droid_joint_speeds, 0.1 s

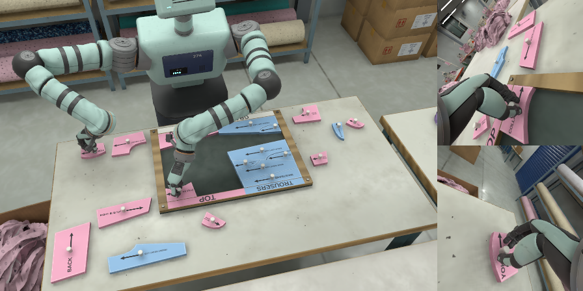R joints 109 98 -106 131 -133 130 -44, 353 -397 19, -1 1 -100, -65 -76 0, 20, tips 13 23 105, 20 56 105, 6 56 105. L joints 111 25 -87 79 -132 64 -143, 597 -118 26, 4 4 -100, -81 58 -1, 7, tips 13 -27 105, 20 -43 106, 5 -50 106. Torso joints 127. Base. Camera 1248 -110 990, -64 13 -76, 21 98 -1

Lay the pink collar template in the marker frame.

[-0.02, -0.03, 0.01, -0.01, 0.02, -0.03, 0.04, 0.86, 0.001, 0.015, 0.000, 0.000, -0.023, 0.001, 0.000, -0.013, 0.001, -0.02, 0.04, 0.05, 0.00, 0.05, -0.04, -0.01, 0.84, -0.001, 0.022, 0.000, 0.000, 0.000, 0.000, 0.000, 0.000, 0.000, 0.000, 0.000, 0.000, 0.00]
